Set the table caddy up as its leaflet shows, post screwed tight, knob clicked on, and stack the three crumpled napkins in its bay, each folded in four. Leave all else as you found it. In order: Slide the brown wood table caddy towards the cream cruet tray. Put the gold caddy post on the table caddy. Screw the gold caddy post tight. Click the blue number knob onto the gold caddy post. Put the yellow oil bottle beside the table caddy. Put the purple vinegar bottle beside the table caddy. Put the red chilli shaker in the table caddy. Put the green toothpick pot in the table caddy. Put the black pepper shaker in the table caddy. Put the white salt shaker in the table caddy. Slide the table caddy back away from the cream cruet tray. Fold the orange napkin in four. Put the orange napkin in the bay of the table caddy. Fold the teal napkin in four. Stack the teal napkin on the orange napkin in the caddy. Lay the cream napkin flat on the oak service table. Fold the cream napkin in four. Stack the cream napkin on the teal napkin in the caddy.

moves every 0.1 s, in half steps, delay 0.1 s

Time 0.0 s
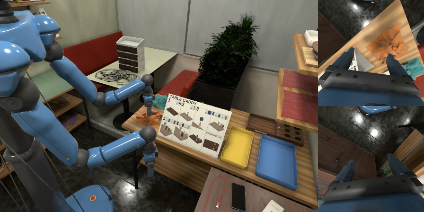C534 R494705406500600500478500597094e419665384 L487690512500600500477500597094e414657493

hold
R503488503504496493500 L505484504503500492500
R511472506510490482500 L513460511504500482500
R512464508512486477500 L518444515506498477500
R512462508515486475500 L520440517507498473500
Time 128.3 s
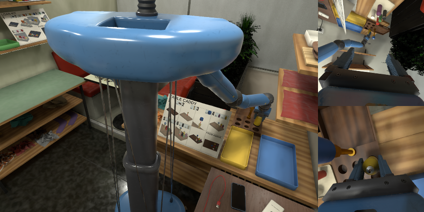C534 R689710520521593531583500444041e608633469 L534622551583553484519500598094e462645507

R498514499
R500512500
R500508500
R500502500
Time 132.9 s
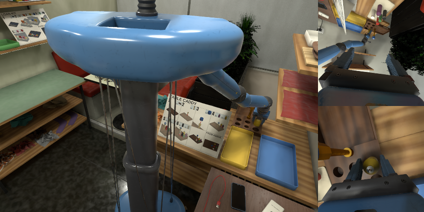C534 R690714520521593531583500444051e610630470 L534622551583553484519500598094e462645507

R477428505495492503500
R459434509490486505500
R442446514487478508500
R437458519487472508500
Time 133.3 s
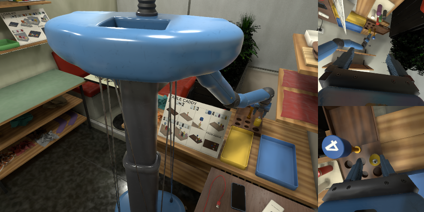C534 R685699521517594528586499449051e604637469 L534621551583553484519500598094e462645507

R438470521487470508500
R444478521487468506500
R452486522492466504500
R461490521496466501500
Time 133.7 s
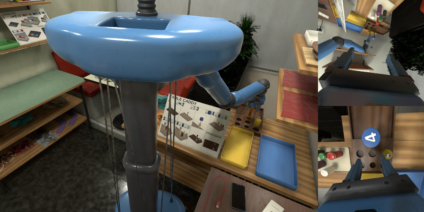C534 R672691525507597521595500469054e599640472 L534622551583553484519500598094e462645507

R466492518497466501500
R469494517497466501500
R471494516497466501500
R471494516497466501500
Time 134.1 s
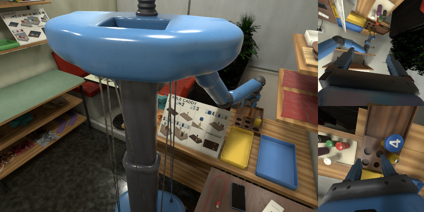C534 R664690529501598520600500495054e597640474 L534622551583553484519500598094e462645507

R471496518500466500500
R471498518500466500500
R470500515500466500500
R470500515500468500500
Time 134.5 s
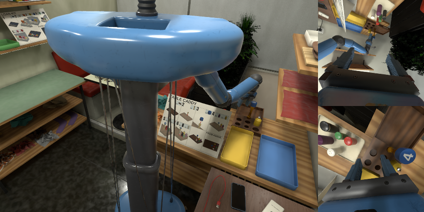C534 R658689533496598518598500522054e596640476 L534622551583553484519500598094e462645507

R470500515500468500500
R469500517500466500500
R469500517500466500500
R470500515501466503500
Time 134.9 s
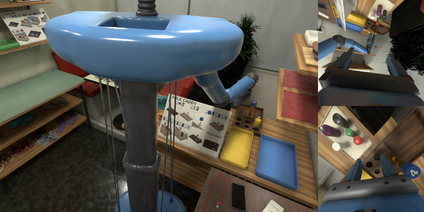C534 R651689537492598517589500546054e594641477 L534622551583553484519500598094e462645507

R470500513501466503500
R470502513500466500500
R470502513500468500500
R470502515502468501500
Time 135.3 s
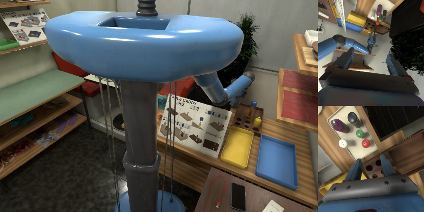C534 R643690540487598514572500570054e591641480 L534622551583553484519500598094e462645507

R470504515501466503500
R469506511501466503500
R469508511501466503500
R469510511501468503500
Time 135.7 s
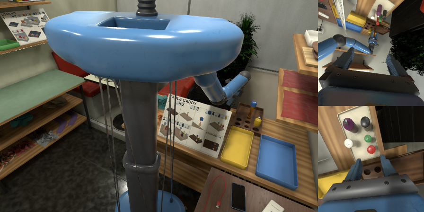C534 R637691543483598511554500584054e590641481 L534622551583553484519500598094e462645507

R469510511501468503500
R468512508501466503500
R468512508501466504500
R468512508501466504500
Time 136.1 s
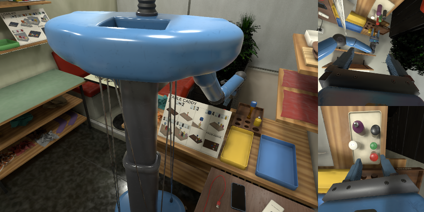C534 R630693545478597507531500595054e588641483 L534622551583553484519500598094e462645507

R470512509501466503500
R470514509501468503500
R470514509501468504500
R472516507499466504500
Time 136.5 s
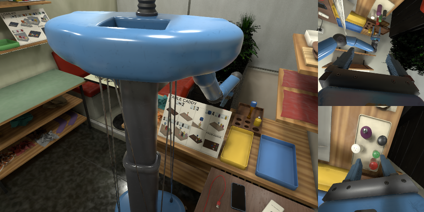C534 R623696547475597501505500600054e586640486 L534622551583553484519500598094e462645507

R472518507499466504500
R472516507499468504500
R473514506501468504500
R471510505501466504500
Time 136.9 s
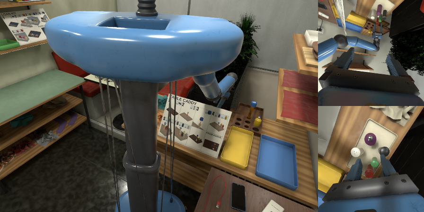C534 R616701549472596493477500597054e584638490 L534622551583553484519500598094e462645507

R472506501499466504500
R471502499497466503500
R470500494496468505500
R470500494498468506500
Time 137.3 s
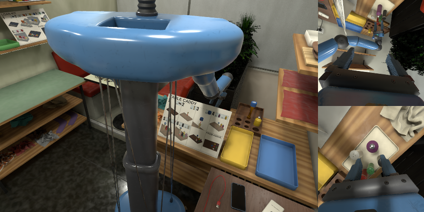C534 R611702549472595485455500589054e583638492 L534622551583553484519500598094e462645507

R470500490496468505500
R470500488496466505500
R468498487496466505500
R472510489494472504500
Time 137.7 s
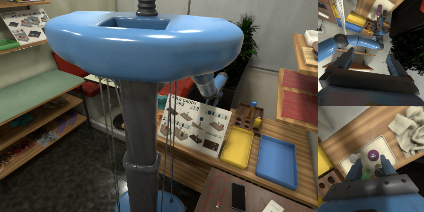C534 R604702547473593476434500575054e579638493 L534622551583553484519500598094e462645507

R482532492497480503500
R491536495499488502500
R496518499
hold
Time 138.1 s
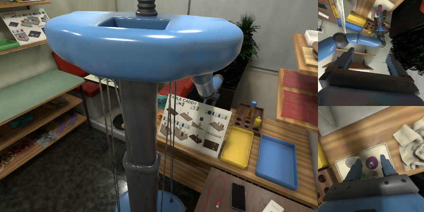C534 R600707545475592470422500563054e577639494 L534622551583553484519500598094e462645507

hold
hold
R499512497
R499526497497500501500
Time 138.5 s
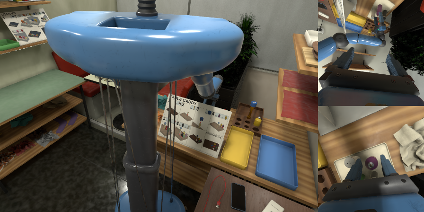C534 R600708546475592470422500563054e577639495 L534622551583553484519500598094e462645507

R501530498
R500528500
R500528500
R500526500
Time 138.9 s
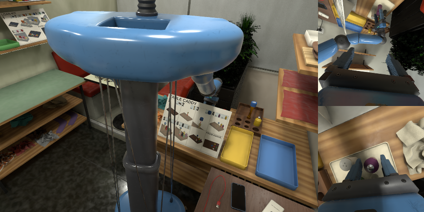C534 R600715545475591468422500563054e578636497 L534622551583553484519500598094e462645507

R498516499
hold
hold
hold
R501498498500500500496
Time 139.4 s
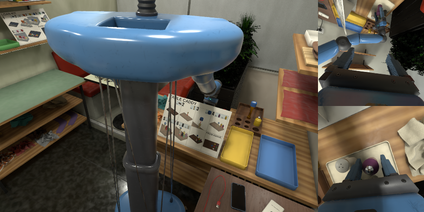C534 R599717545475592468422500563054e579634499 L534622551583553484519500598094e462645507

hold
R500500500
hold
R500498500500500500496
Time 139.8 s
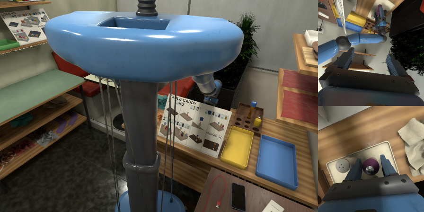C534 R599717545475591468422500563050e579634498 L534622551583553484519500598094e462645507

hold
R500500500500500500496
hold
R500500500500500500496
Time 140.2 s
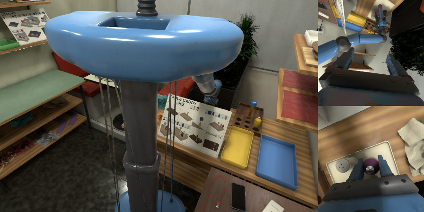C534 R600717545475591468422500563042e579634499 L534622551583553484519500598094e462645507

hold
R499500497500500500496
hold
R500500500
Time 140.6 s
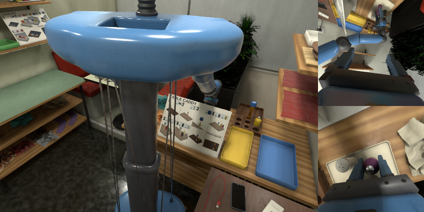C534 R600717545475591468422500563041e579634499 L534622551583553484519500598094e462645507

hold
hold
R502464501500502500500
R504432501500506500500
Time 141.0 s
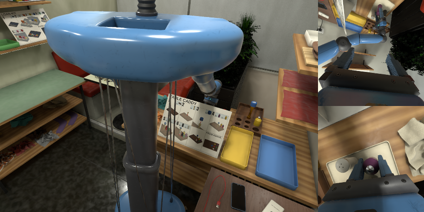C534 R600717545475591468422500563041e579634499 L534622551583553484519500598094e462645507

R508434501500518500500
R515454501500528500500
R520470503500532500500
R522480503500534500500
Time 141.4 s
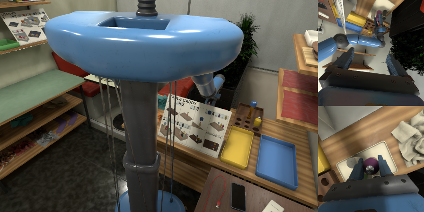C534 R601705546471592472431500572041e579638494 L534622551583553484519500598094e462645507

R522482503500534500500
R525482502500534500500
R527480501500534500500
R528478499500534500500
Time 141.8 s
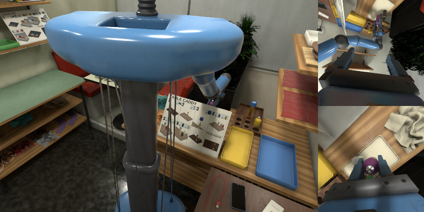C534 R607701547465592480452500588041e583637492 L534622551583553484519500598094e462645507

R531478496500534500500
R535480495500532500500
R538484494500532500500
R538486494502534501500
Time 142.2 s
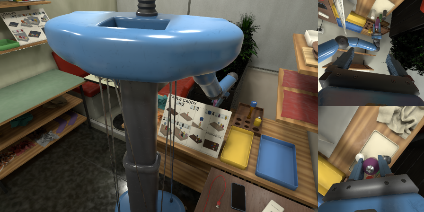C534 R614697546461592490476501597041e587637490 L534622551583553484519500598094e462645507

R539492490500534500500
R541496484500534500500
R544498483500534500500
R544500481500532500500
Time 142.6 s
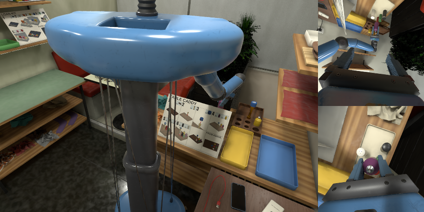C534 R623695544459591500502500600041e591637486 L534622551583553484519500598094e462645507

R547500480501532498500
R549500479501534498500
R548500476500534500500
R549504474500534500500
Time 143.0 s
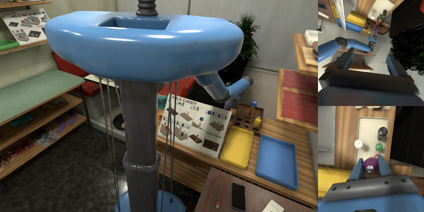C534 R633695540461592511527500596041e595637481 L534622551583553484519500598094e462645507

R551506473500534500500
R551508473500534500500
R551510473501534498500
R551510473501532498500
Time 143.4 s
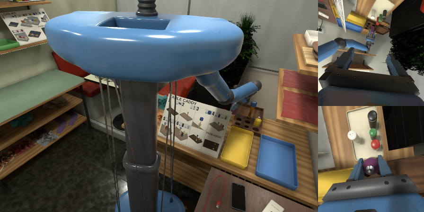C534 R645697534465591521552500586041e600637477 L534622551583553484519500598094e462645507

R549510472500532500500
R550510470500534500500
R549510468500534500500
R546510469500534500500
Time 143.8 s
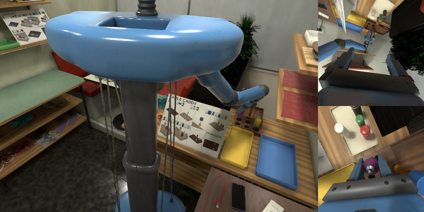C534 R656700528472591529572500570041e603636472 L534622551583553484519500598094e462645507

R542510468501534498500
R542508468501534498500
R541506467500534500500
R539502467498532499500
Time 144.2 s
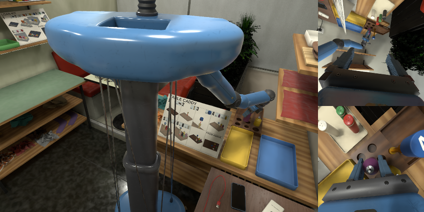C534 R666702521480591536588500548041e606636467 L534622551583553484519500598094e462645507

R535502465498532499500
R534500467500534500500
R534500467500534500500
R530504466500532500500
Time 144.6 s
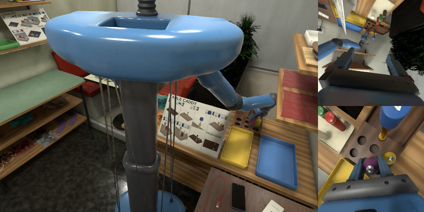C534 R674703514490592539597500524041e606637463 L534622551583553484519500598094e462645507

R525520470501528498500
R518532477501522498500
R511522487500512500500
hold
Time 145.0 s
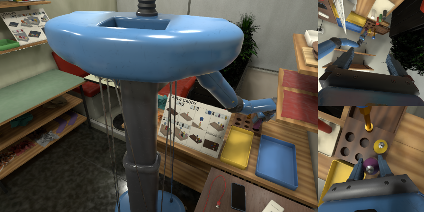C534 R680708507499591540600500502041e607638459 L534622551583553484519500598094e462645507

R500498500
hold
hold
R498502499
R498508499
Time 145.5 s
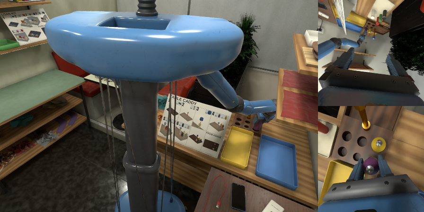C534 R681708507499592540600500502041e607638459 L534622551583553484519500598094e462645507

R500512500
R500512500
R500514500
R500520500
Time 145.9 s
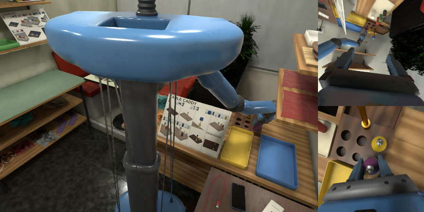C534 R681711507499591540600500502041e607637460 L534621551583553484519500598094e462645507

R502518501
R500516500
R500512500
R500508500
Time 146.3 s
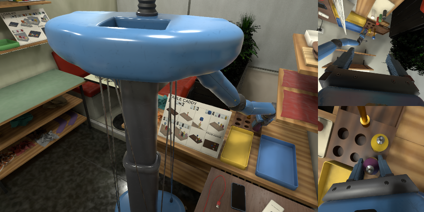C534 R681716507499592540600500502041e610635460 L534622551583553484519500598094e462645507

R500504500
hold
hold
hold
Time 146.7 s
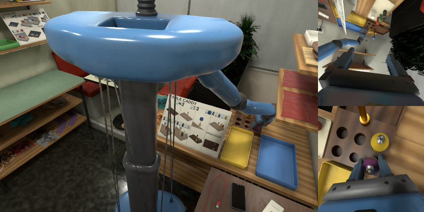C534 R681716507499592540600500502041e610634461 L534621551583553484519500598094e462645507

R500502500500500500510
R500500500
hold
hold
hold
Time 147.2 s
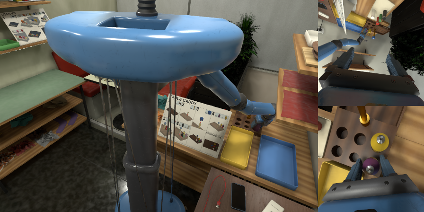C534 R681716507499592540600500502051e610634461 L534622551583553484519500598094e462645507

hold
hold
R500462500
R497430501500498500500
R488436511502490501500
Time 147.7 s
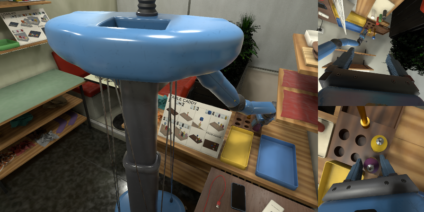C534 R681711507499592540600500502051e608636460 L534622551583553484519500598094e462645507

R477458524504478501500
R472476533504470501500
R469488536504468501500
R464496537504466501500
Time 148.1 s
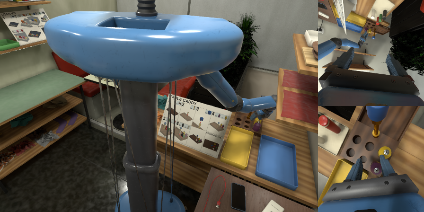C534 R676702513492591542598500519051e606638461 L534621551583553484519500598094e462645507

R463498536504466501496
R459496535502466501500
R456494536500466500500
R457496534498468499500
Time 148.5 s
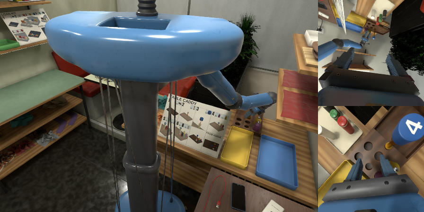C534 R667702521481590539590500544047e606636465 L534622551583553484519500598094e462645507

R455496533496468499500
R452496535496466499500
R452496535497466497500
R454496535495466496500
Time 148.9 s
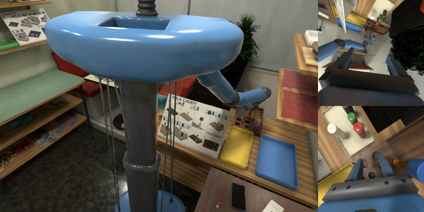C534 R657701528473591531576500565047e604636471 L534622551583553484519500598094e462645507

R452496535495466496500
R453494533496468494500
R453494533496468494500
R451494534496468494500
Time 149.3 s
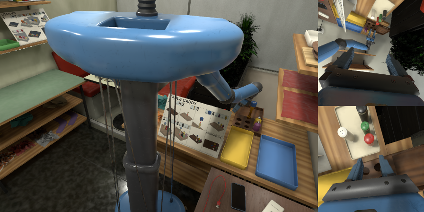C534 R647700536470593520557500583047e600636477 L534622551583553484519500598094e462645507

R452494535498468493500
R452494535496466492500
R455496533496468492500
R466516526498476493500
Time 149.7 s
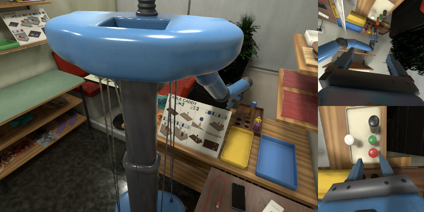C534 R636699544471595510534500594047e595636483 L534622551583553484519500598094e462645507

R478534516499484496500
R489524507
hold
hold
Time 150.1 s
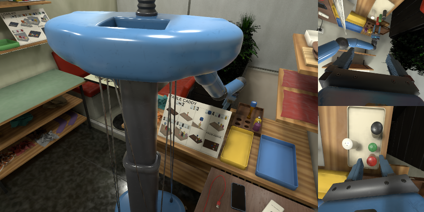C534 R632704547473596507524500597047e592636486 L534622551583553484519500598094e462645507

R500500500
hold
hold
R500512500500498500500
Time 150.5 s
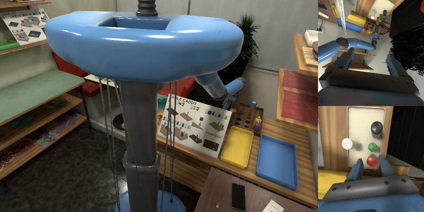C534 R632704547473596507524500597047e592636486 L534622551583553484519500598094e462645507

R502524501
R502528501
R500528500
R500528500
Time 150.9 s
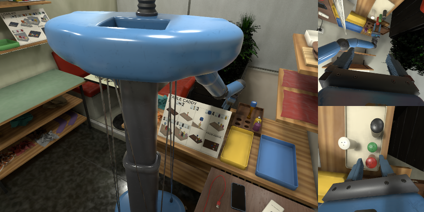C534 R632709547473596506524500597047e593634488 L534622551583553484519500598094e462645507

R500526500
R501516498
hold
R500500500
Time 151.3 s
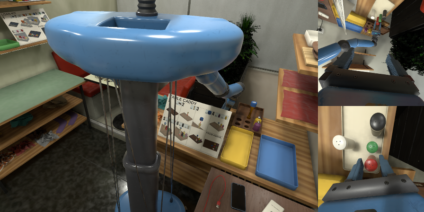C534 R632714547473596507524500597047e595632489 L534622551583553484519500598094e462645507

hold
R500498500500500500496
R500498500
hold
R498500499500500500496
hold
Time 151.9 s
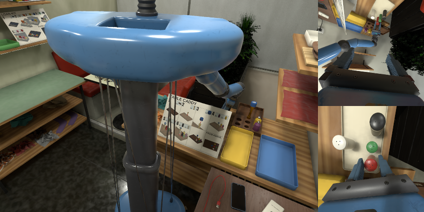C534 R632714547473596507524500597039e595632489 L534622551583553484519500598094e462645507

R500500500500500500496
hold
R500498500500500500496
hold
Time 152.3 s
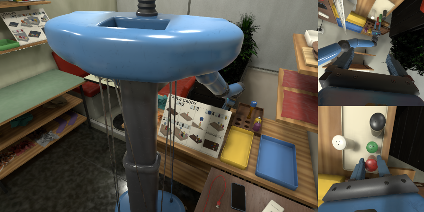C534 R632714547473596506524500597036e595632489 L534622551583553484519500598094e462645507

hold
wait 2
R503468497500502500500
R511440493500508500500
R522452484500520500500
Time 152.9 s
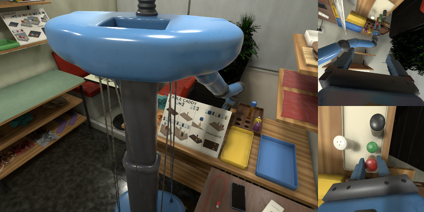C534 R633709547473596507525500597035e593635487 L534622551583553484519500598094e462645507

R533476477500528500500
R538488475500532500500
R540490475500534500500
R539488477500534500500
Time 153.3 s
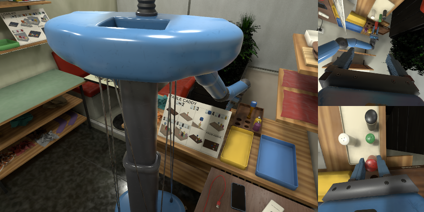C534 R639704543475596512542500591035e595637483 L534622551583553484519500598094e462645507

R539486477500534500500
R540488475500534500500
R537488477500534500500
R537490477500534500500
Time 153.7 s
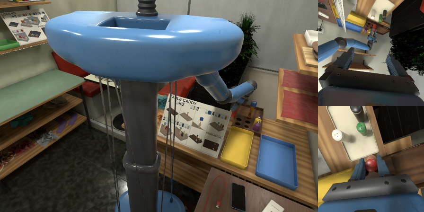C534 R649702537479596519567500574035e598637478 L534622551583553484519500598094e462645507

R539492477500532500500
R539494479500532500500
R538494481500534500500
R535496482501534498500
